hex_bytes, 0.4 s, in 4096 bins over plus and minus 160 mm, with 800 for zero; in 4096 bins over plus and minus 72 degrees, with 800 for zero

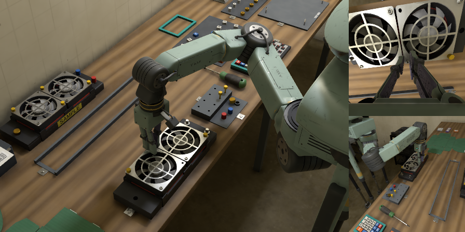R -55 945 896, 0 100 0, -65 0 -76, 13. Base. Camera 1025, 0 68 73, 100 -1 0

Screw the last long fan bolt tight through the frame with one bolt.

8027ED7F77FF801689FF0800800800
